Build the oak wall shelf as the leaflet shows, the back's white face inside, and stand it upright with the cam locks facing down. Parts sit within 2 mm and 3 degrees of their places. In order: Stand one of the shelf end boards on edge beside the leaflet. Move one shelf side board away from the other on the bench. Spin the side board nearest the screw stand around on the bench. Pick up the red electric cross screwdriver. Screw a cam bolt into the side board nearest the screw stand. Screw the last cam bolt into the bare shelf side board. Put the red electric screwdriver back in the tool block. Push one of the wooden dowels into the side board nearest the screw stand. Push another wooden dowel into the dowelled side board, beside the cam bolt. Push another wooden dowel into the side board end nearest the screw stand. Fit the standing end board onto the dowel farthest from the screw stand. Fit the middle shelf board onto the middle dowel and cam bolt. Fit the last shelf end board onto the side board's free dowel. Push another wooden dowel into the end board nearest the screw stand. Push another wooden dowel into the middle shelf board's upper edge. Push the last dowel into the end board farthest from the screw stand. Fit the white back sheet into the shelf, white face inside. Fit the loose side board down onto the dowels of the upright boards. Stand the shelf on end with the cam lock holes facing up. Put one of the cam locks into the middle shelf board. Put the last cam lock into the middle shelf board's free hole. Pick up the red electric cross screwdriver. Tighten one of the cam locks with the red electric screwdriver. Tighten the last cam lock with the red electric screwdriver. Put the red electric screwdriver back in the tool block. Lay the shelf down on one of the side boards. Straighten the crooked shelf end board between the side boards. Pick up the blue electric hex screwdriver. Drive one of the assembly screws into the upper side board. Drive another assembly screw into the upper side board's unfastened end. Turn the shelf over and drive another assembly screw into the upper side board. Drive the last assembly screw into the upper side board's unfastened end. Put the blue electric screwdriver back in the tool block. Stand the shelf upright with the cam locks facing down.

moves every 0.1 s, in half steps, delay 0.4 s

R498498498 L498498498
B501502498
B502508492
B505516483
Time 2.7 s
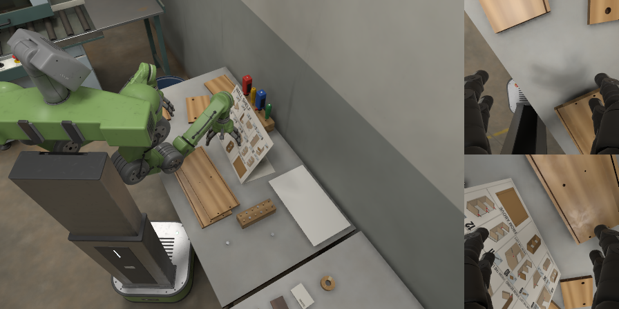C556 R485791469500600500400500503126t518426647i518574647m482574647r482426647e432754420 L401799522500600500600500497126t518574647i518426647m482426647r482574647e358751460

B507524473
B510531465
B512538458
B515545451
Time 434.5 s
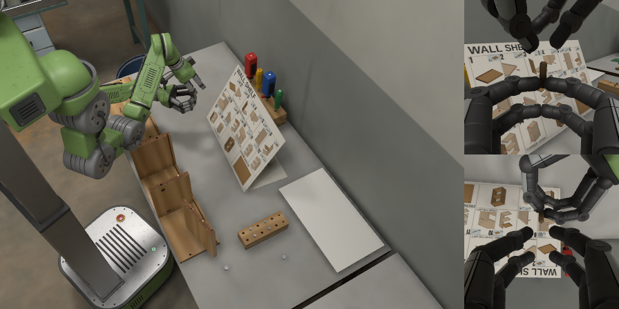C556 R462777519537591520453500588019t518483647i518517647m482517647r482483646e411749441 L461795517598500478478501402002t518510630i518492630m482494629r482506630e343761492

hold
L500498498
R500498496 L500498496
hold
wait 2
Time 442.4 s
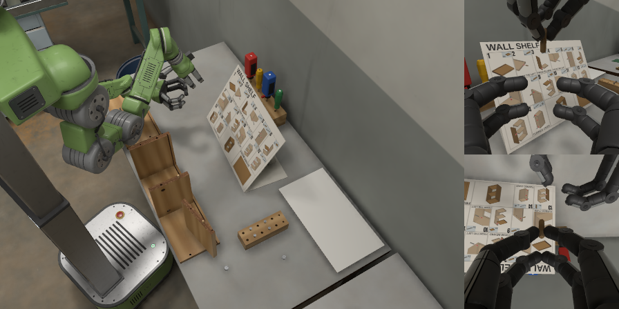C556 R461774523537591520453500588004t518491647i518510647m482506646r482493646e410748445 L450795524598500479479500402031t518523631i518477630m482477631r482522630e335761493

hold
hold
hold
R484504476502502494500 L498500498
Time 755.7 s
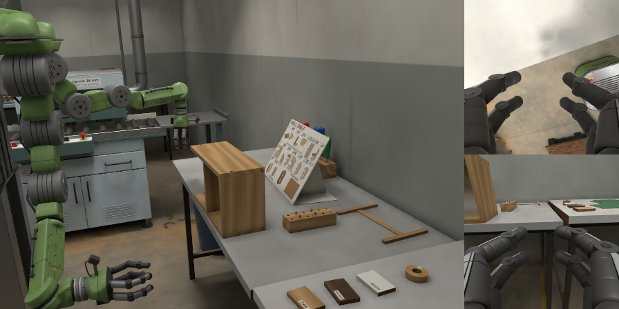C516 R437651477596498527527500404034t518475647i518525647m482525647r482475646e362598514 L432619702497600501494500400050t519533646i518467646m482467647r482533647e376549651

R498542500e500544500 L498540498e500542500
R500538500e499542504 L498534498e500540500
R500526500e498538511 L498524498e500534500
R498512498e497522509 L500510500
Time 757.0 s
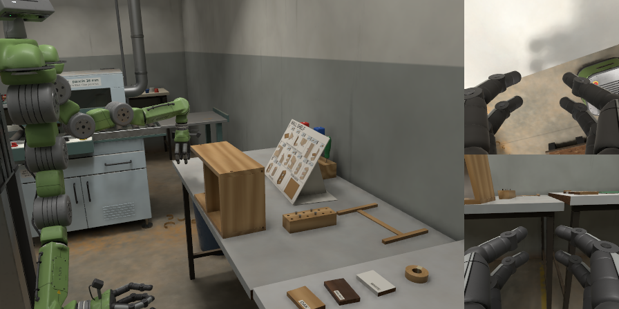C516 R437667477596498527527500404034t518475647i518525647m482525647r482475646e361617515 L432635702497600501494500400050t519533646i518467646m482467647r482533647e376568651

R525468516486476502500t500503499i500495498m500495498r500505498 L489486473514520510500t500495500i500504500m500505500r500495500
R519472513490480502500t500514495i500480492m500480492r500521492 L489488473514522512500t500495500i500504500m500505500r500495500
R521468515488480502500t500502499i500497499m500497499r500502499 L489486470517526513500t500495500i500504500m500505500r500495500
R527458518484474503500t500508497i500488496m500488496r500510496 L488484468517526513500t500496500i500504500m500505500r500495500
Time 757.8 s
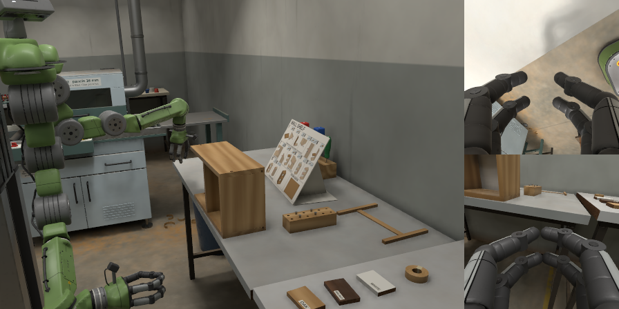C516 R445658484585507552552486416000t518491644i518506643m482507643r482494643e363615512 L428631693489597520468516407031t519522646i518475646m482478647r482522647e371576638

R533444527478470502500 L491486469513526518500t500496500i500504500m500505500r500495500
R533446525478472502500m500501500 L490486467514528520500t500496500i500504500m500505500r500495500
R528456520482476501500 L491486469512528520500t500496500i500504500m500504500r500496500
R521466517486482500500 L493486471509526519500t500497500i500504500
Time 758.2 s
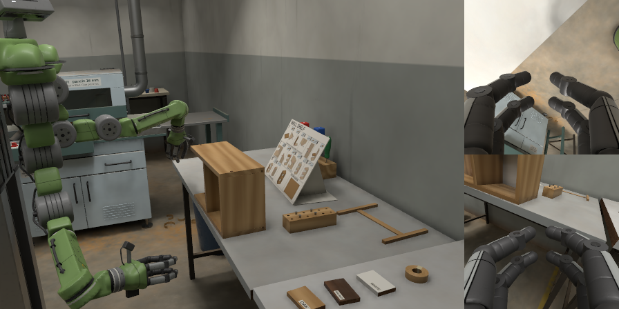C516 R452647489572519567569476432012t518485647i518514646m482513646r482486647e366613508 L426628688485593532451521415021t519517646i518480646m482484647r482517647e369579631

R520466519486482500500 L494490475509522517500i500504500
R524458522482480501500 L494492479507520515500i500504500
R531452527480476503500 L492492479507520515500i500504500
R535450528476474502500 L494490475507524517500t500497499i500504499m500506498r500494498
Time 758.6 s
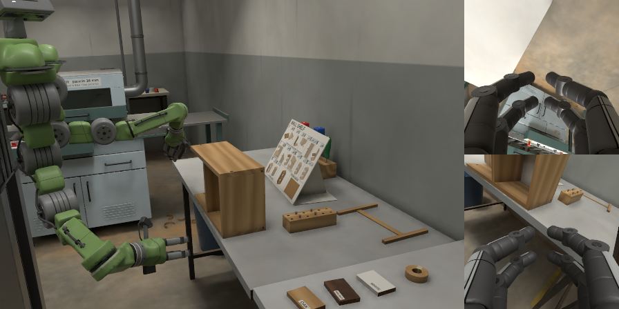C516 R459637495557531576582468452014t518485647i518515647m482515646r482485647e372609504 L425625682480587544432520430011t519511646i518484646m482489647r482511647e366581625

R533452529476474502500 L494490477507522519500t500499500i500502500m500501500r500499500
R529456527478476502500 L497490480507520517500m500499500r500501500
R525464524482482501500 L496492478507522517500t500501501i500500501
R520470521486486500500 L496492474507524519500
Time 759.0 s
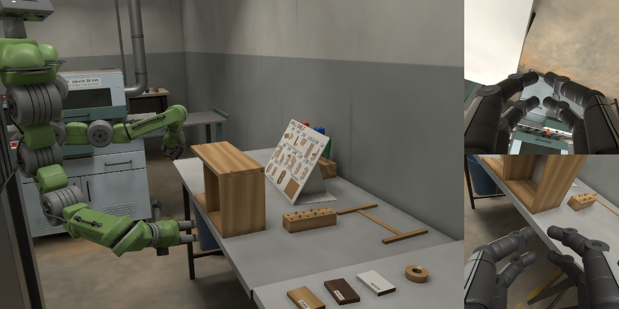C516 R465629500544542579588464470014t518485647i518515647m482515646r482485647e379606501 L424622677478582553419515443005t519510646i518489646m482490647r482510647e364582621

R520470523484484501500 L495490472506526521500
R527464528480480501500 L496490474505524519500
R527466526480480501500 L496494476505522519500
R520474523484484501500 L498496478505520517500
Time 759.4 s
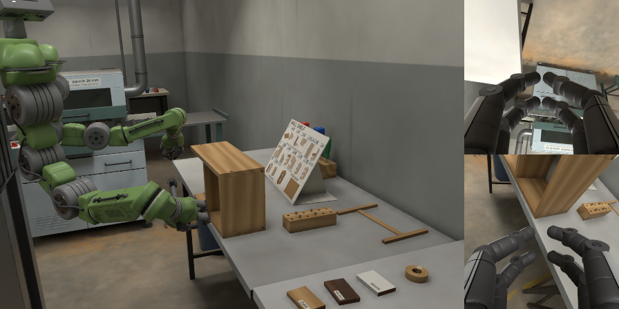C516 R471620505530556577592462491014t518485647i518515647m482515646r482485647e388600498 L423620672477576561409506458002t519509646i518491646m482491646r482509646e363584617

R521472525484486501500 L500494478505522519500
R526466530480482500500 L499492474504526522500
R525466528480482500500 L499494474504526522500
R521472525484484499500 L500496476505524519500
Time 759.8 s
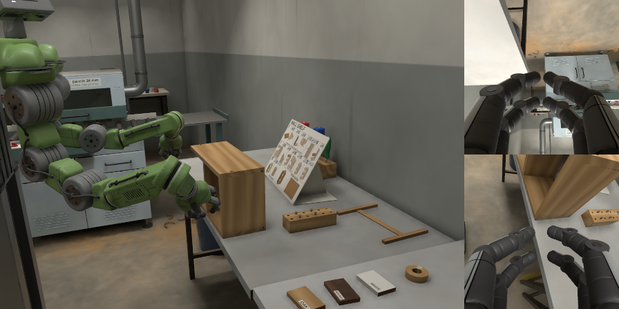C516 R476614510519566573593463509014t518485647i518515647m482515646r482485647e398593498 L423618666478570568403494475003t519509647i518491647m482491646r482510646e361585614

R519472527484486499500 L502498477503524518500
R524468532482484499500 L502500479503524516500
R529462540477480498500 L506500477503526518500
R532458545473478499500 L508502474503528520500
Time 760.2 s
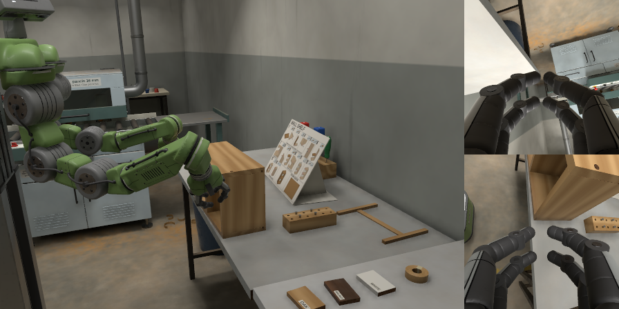C516 R482608516510575565590466525014t518485647i518515647m482515646r482485647e406585500 L423617661481564574402479493003t519509647i518491647m482491646r482510646e359586611

R522468533481484497500 L505502483502520514500
R507484515
Re495472505
R496498499500500500500
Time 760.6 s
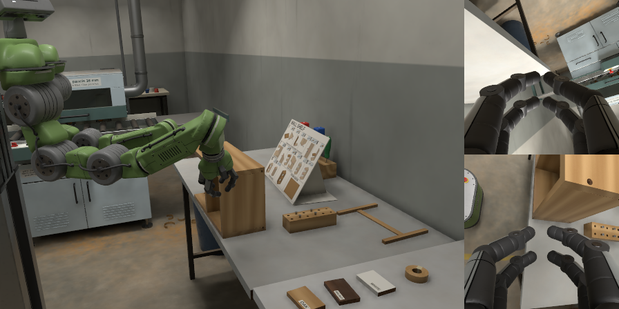C516 R487602522503584555586470541014t518485647i518515647m482515646r482485647e415576504 L425617655487560579406467510003t519509647i518491647m482491646r482510646e356588609

R496498499
hold
hold
hold
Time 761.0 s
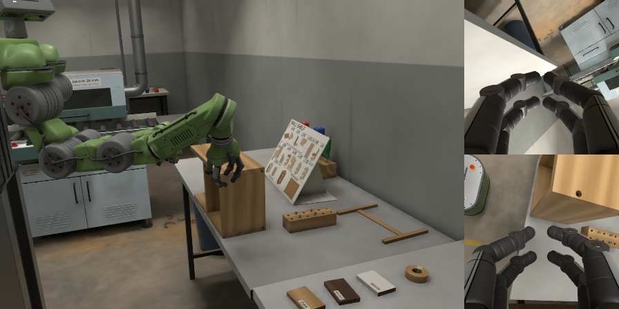C516 R490598526500588548582473550014t518485647i518515647m482515646r482485647e419571507 L426617653491558581410461518003t519509647i518491647m482491646r482510646e355588608

hold
R496498503 L496500501
hold
hold
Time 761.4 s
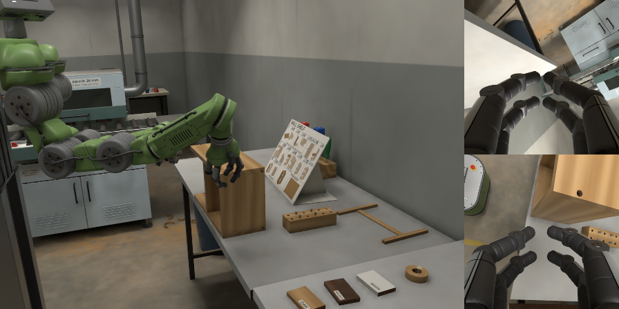C516 R490598526500588548582473550014t518485647i518515647m482515646r482485647e419570507 L426617653491558581410461518003t519509647i518491647m482491646r482510646e355588608

R512480524487490498500 L502502489501512508500
R528462546477480496500 L508504476503526518500
R532456553473478495500 L510504474503530520500
R527464548477480496500 L510504478503528518500
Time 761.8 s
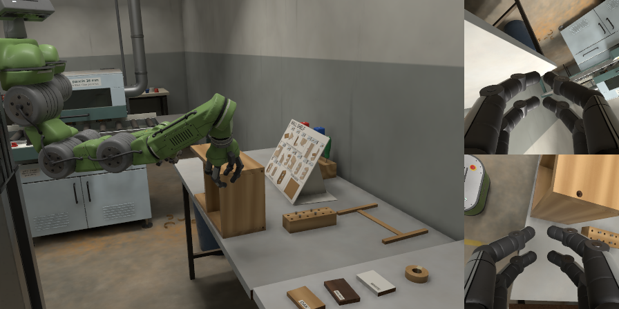C516 R490599526500588548582473550014t518485647i518515647m482515646r482485647e419571507 L426617653491558581410461518003t519509647i518491647m482491646r482510646e355588608

R519472541481482495500e525456536 L508504478502524514500e495504497
R514480536485486495500e518464533 L506504479502522512500e497504496
R515480542483484495500e519468539 L508504476504526513500
R519480549481480493500e524468546 L512506474505530515500e493506497
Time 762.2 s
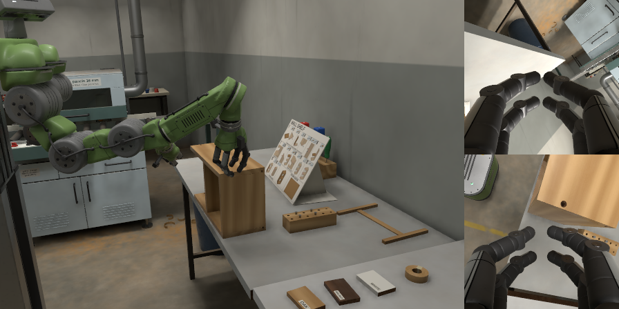C516 R496592534497594533574480564014t518485647i518515647m482515646r482485647e425562514 L428618649498556583419450532003t519509647i518491647m482491646r482510646e353589607

R518486548483482493500 L513508471505532517500
R513494542487486494500 L513508471505532517500
R511502549485482495500 L513508471507534517500
R510508559483478493500 L515508469507534515500
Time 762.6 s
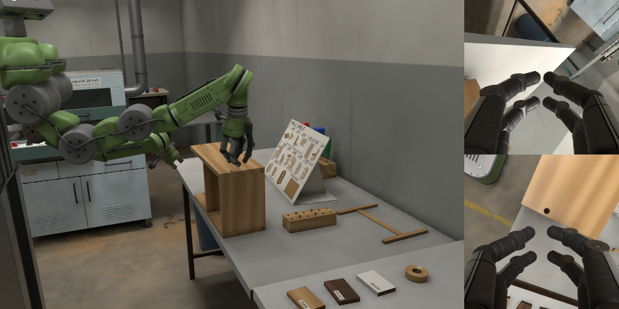C516 R500588543496598520565487575014t518485647i518515647m482515646r482485647e429553522 L431619644508554584432441544003t519509647i518491647m482491646r482510646e351590606

R507520564485476495500 L515508471507532515500
R504526558487478494500 L514506473508530513500
R500518536493486495500 L510506478506526511500
L509506480506522509500
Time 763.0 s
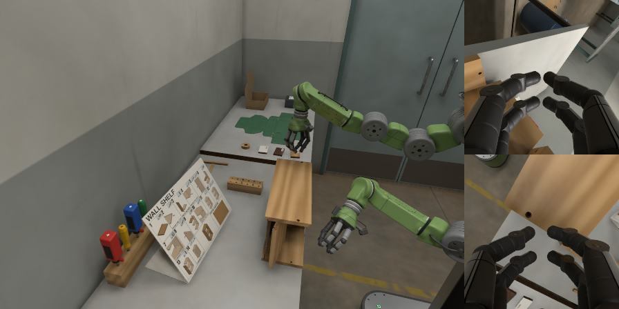C531 R572656519498600492409495459014t518485647i518515647m482515646r482485647e643617498 L583689410436552443508431428003t519509647i518491647m482491646r482510646e674659388

L505506526489524497500
L505508531486530497500
L505510534485534495500
L503510533486534497500
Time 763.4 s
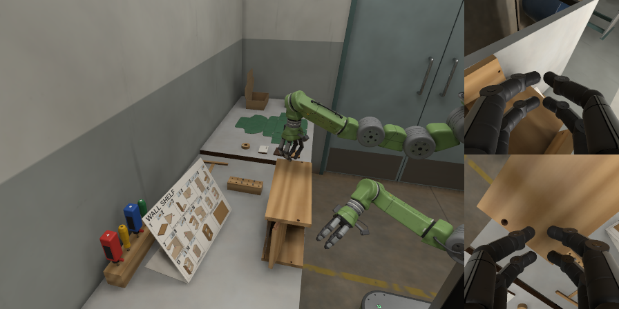C531 R565660512500600500415500448014t518485647i518515647m482515646r482485647e637620491 L583690417428551452490425435003t519509647i518491647m482491646r482510646e676660387

L504508530487530498500
R503498497 L504508527487526498500
L504508524489524500500
L504508524490524501500
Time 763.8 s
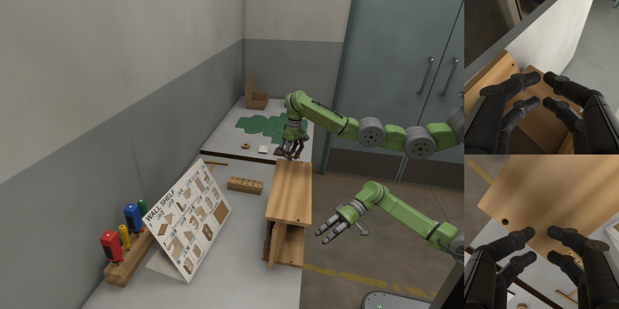C531 R566660512500600500415499448014t518485647i518515647m482515646r482485647e637620491 L583692424420549464474419447003t519509647i518491647m482491646r482510646e678661385

L505510528487528501500
L503512533486532502500
L504510530487530501500
L504508524489524503500
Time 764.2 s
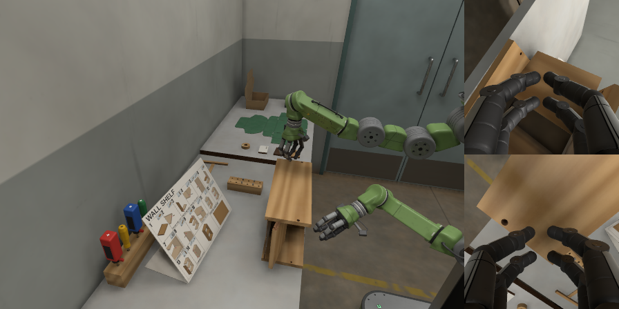C531 R566660512500600500415499448014t518485647i518515647m482515646r482485647e637620491 L583694431415547475465415461003t519509647i518491647m482491646r482510646e680662383

L502508526490524504500
L504512527490526504500
L504512530489530505500
L503514533486532508500
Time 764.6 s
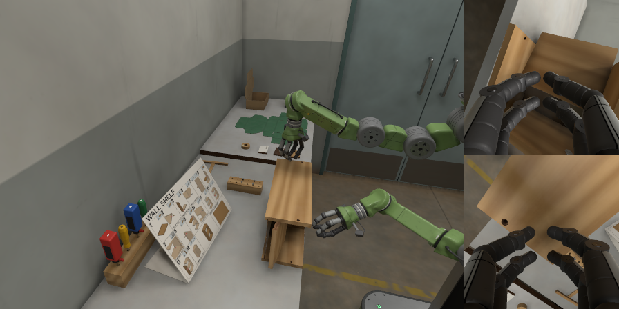C531 R566660512500600500415499448014t518485647i518515647m482515646r482485647e637620491 L584697438411544489459412478003t519509647i518491647m482491646r482510646e682663380

L505512528488530508500
L508510523490526507500
L505506511493516504500
L503502503
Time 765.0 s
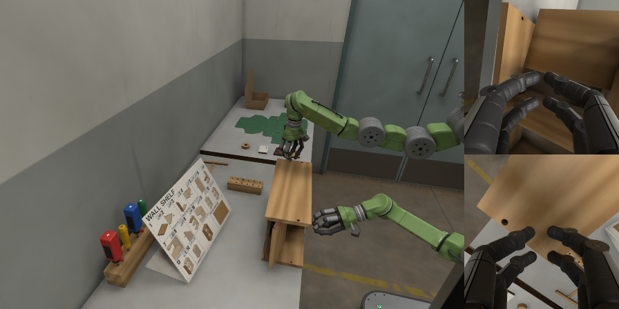C531 R566660512500600500415499448014t518485647i518515647m482515646r482485647e637620491 L584699445409541504459409495003t519509647i518491647m482491646r482510646e683664378

hold
hold
hold
hold
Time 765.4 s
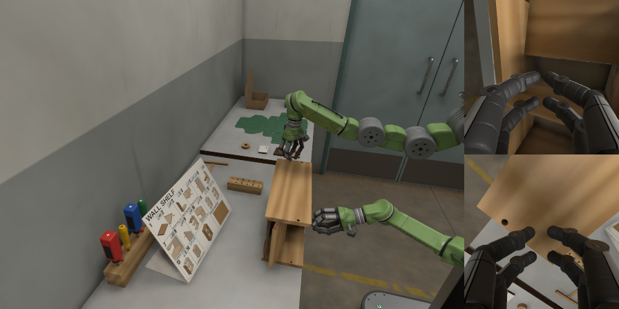C531 R566660512500600500415499448014t518485647i518515647m482515646r482485647e637620491 L585701449409538515463407507003t519509647i518491647m482491646r482510646e685665377

R504498499 L503498500
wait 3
R504514502501500499500 L486496505503500500500
R504528502e499512501 L470496509
R503534500e503514500 L457496510
R503530500 L453498512500498500500
R503524500 L452498510
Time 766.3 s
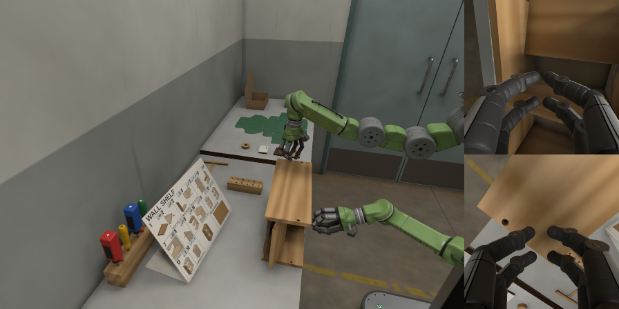C531 R566660512500600500415500448014t518485647i518515647m482515646r482485647e637620491 L584701449409538515463407507003t519509647i518491647m482491646r482510646e685665377

R503520500 L452498510
R504530499 L452498510
R503536500 L449498513
R501538499 L447502514
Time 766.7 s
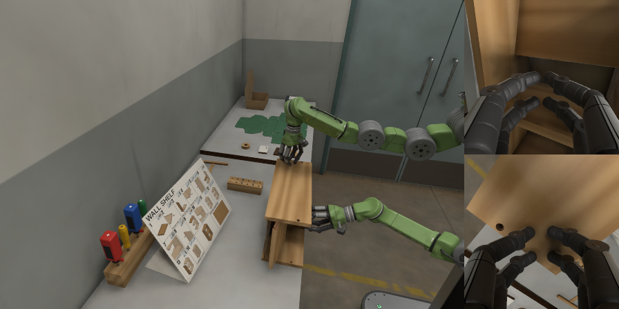C531 R566666512500600500415500448014t518485647i518515646m482515646r482485647e638624491 L575701452408537515463407505003t519509647i518491647m482491646r482510646e680665382

L447502514
Rt500503500i500496499m500495499r500505499 L447502514
Rt500508498i500488496m500488496r500512496 L447502514
Rt500513495i500481492m500481492r500519492 L447500514
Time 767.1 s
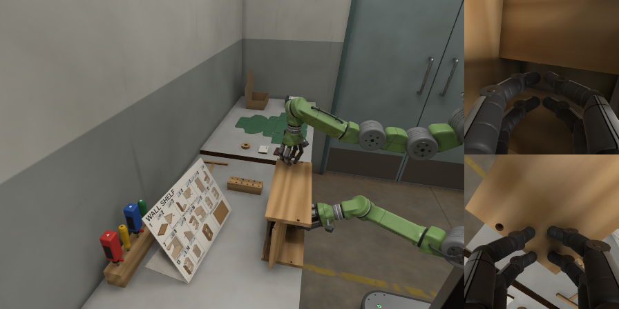C531 R566667512499600501415499448014t518485646i518515646m482515646r482486646e637624492 L564700454408537515463407505003t519509647i518491647m482491646r482510646e674665388

R500536497499500499500 L453500512
Rt500494503i500510504m500509503r500491503 L467502503500492500500
Rt500492505 L486502494500484500500
Rt500491506i500510504m500509504 L502502493500486500500
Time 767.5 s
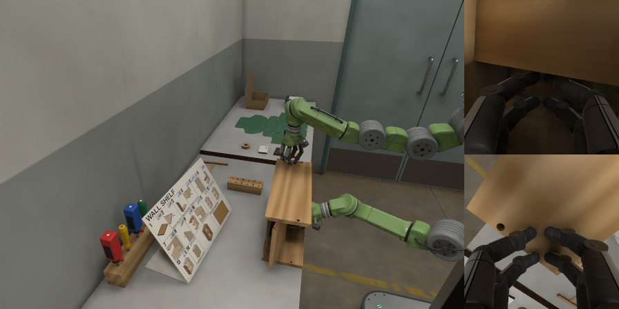C531 R567667513500600501415501448004t519488644i518508644m482508644r482493644e637624492 L553700457408537515463407505003t519509647i518491647m482491646r482510646e666663395

R502532496t500491506i500510504m500508504r500491504 L511502495
Rt500491505i500509503m500508503r500492503 L513502493500496500500
Rt499490505i500509503m500509503r500492503 L512500492
Ri500509503m500509503r500492503 L513500490500496500500
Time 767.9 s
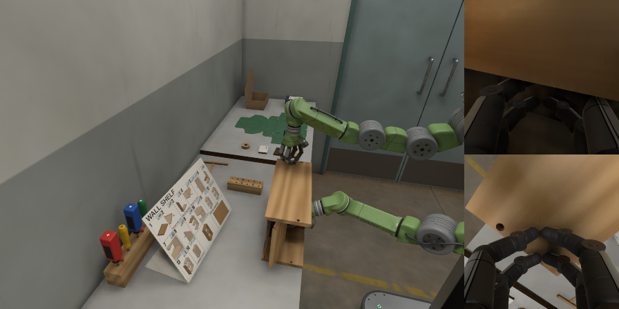C531 R566667513500600501415500448003t519489644i518508644m482509644r482491644e637624492 L548700457407537508463407503002t519509647i518491647m482491646r482510646e660662399

Rt499489505i500509503m500509503r500492503 L513500490
Ri500508503m500508503r500492503 L513502490500498500500
Rt500488504i500508503m500508503r500492503 L513502488500498500500t500501499
Rt500488504i500508503m500508503r500492503 L514502486501496499500
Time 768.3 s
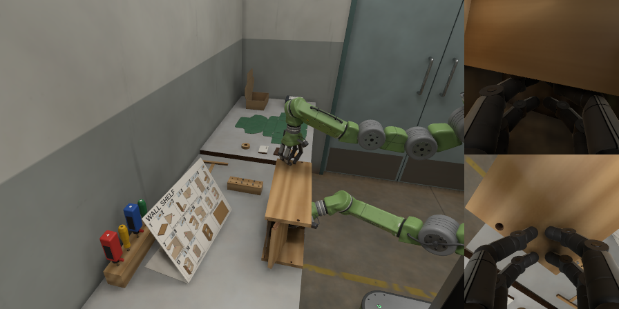C531 R566667513500600500415500448009t519488645i518513645m482512645r482488645e637624492 L551700456407537506463407502003t518509647i518491647m482491646r482510646e662663399

L514502486
Rt499487505i500508504r500492504 L513502485500496500500
Rm500508504 L515502483
Rt499487505r500491504 L513502485500496500500i500501499m500502500r500499500
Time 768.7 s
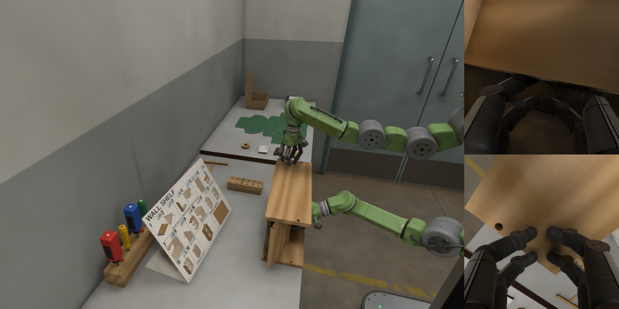C531 R566667512499600500415500448011t518487646i518514646m482514646r482486646e637624492 L554700454407537504463407501003t518510646i518491647m482491646r482510646e664664397

Rt499487504m500508503r500491503 L512502483t501496498i500508496m500508497r500492497
Rt499486504i500509503 L513502482t501491497i500514494m500514494r500486494
L513500482500496500500t500490496i500515493m500515493r500485493
L512502480i500511495m500513494r500487494
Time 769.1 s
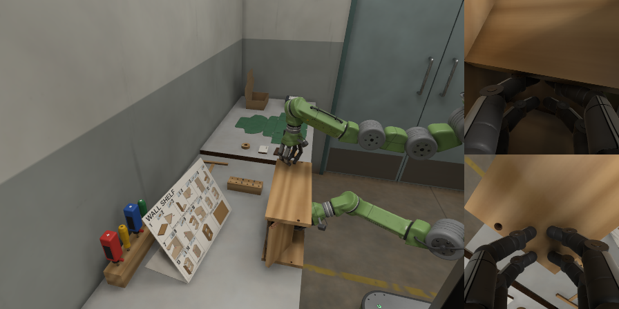C531 R565666512499600500415499448012t518487647i518514647m482515647r482486647e637624491 L557700452407537502463407500003t518510646i518491647m482491646r482510646e666664396

L512502480501496501500t500494498i500507497m500509496r500491496
Rt499486503r500491502 L512504478t501496498i500504498m500505497r500494497
Rm500509502 L512504478500496500500t501498499i500502499m500503498r500496498
Ri500510502 L510504476i500501500m500502499r500498499
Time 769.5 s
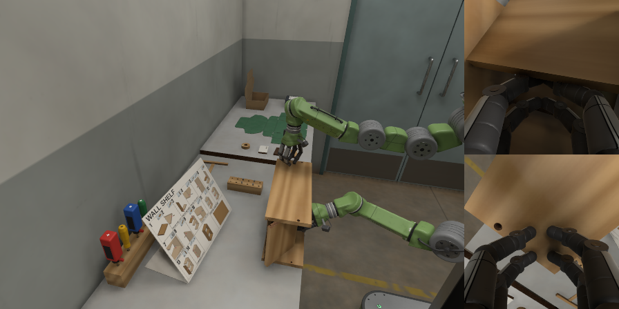C531 R565666512499600500415499448012t518486647i518514647m482515647r482485647e637624491 L560700450407538499462407500000t518507645i518496644m482495645r482506645e668664394

L509504475t501499500i500499500m500501500r500499500
Ri500510503 L511504473t501499500m500501500r500499500
Rt500488504 L511504473501500499500t501500500i500499500r500500501
Rt500489504 L509504472i500498501m500501500
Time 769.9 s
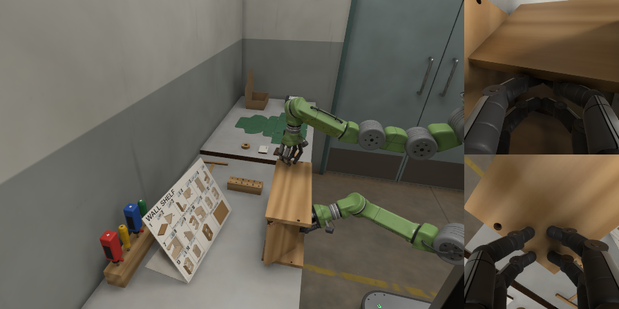C531 R565667512499600500415499448014t518484646i518514647m482515647r482485647e637624491 L562700447407537498463407499000t517508646i518495645m482493645r482506645e670665392

Rt500490503 L509504469500500500500m500499500
Rt500491503m500506502 L509504469r500500499
Rt500493503m500505502r500494503 L509504469500500500500
Ri500505502m500503501r500495502 L506504469r500501500
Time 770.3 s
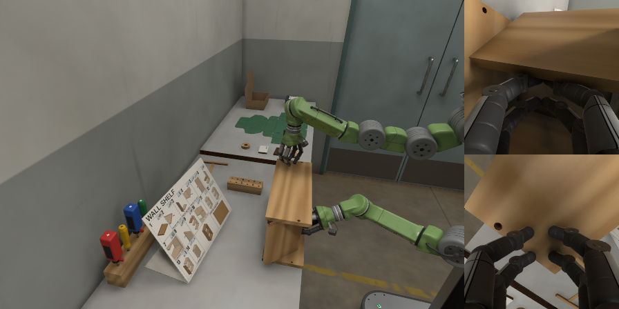C531 R565667512499600500415499448017t518483647i518516647m482517647r482484646e637624491 L564700444407538499463407499000t517508646i518495645m482493646r482507646e673665389

Rt499495502i500504502m500502501r500496502 L506504469500500500500
Rt499496502i500502502m500501501r500497502 L505504468
Rt499497502m500499501 L505504468500502500500i500498500
Ri500501501r500498501 L505504468t501501500
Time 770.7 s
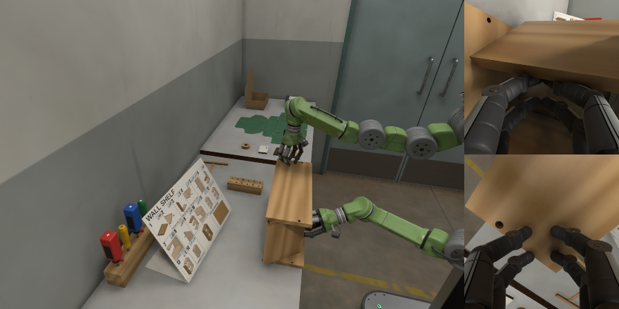C531 R566666512499600500415499448022t519481647i518519647m482519647r482482647e637623492 L566700441407537499463407499000t517508646i518494646m482492646r482507646e675666386

Rt499498501i500500501m500498500 L504506466i500498501
Rt499499501i500499501m500497500r500499501 L502506468
Rm500496500r500500501 L502504468501500499500
Rt499500500i500498500m500495499 L502504468
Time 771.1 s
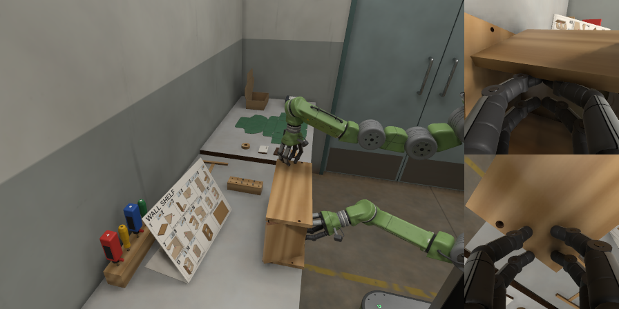C531 R566666512499600500415499448021t518482648i518519648m482519648r482482648e637623492 L567700438407537500463407500000t517508646i518494645m482492646r482508646e678666383

Rt499501500i500497500m500495499r500501500 L501504466500500500500
Rt499501500i500496500m500495499r500501500 L499506465
Rt500500501 L499506465500502500500
Ri500497500 L499504467
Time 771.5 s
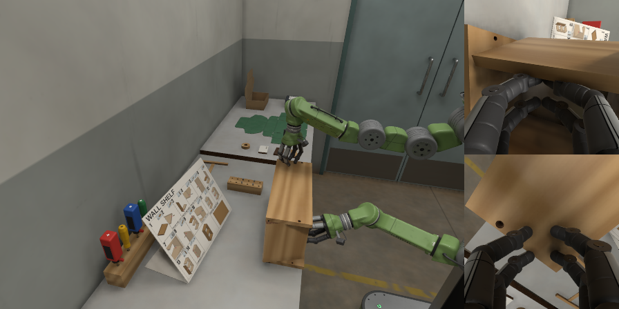C531 R566666512499600500415499448021t518482648i518519648m482519648r482482648e637623492 L568700434407537501463407500000t517508646i518494646m482492646r482508646e680666381

Rr500500499 L499504467
Rm500501501 L499504473
Rt499494502
Rt499493502m500502501
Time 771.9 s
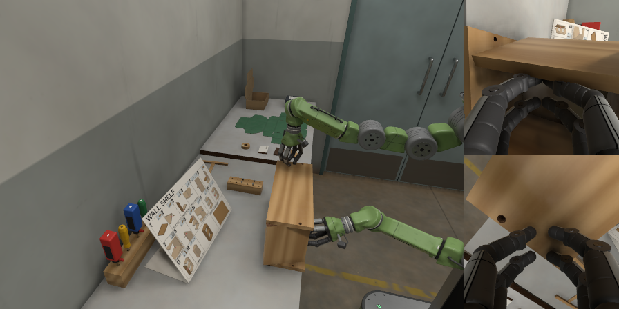C531 R565667512499600499415498448012t519487646i518516646m482513646r482484647e637624491 L568700431407537502463407501000t517508646i518494646m482492646r482508646e682665378

Rt499492503i500500502m500503502
Rt499491503m500504502
L499504487
R508532503t499491504i500501503m500505503 L499504493
R507516502t499491504i500502503m500506503 L499504496
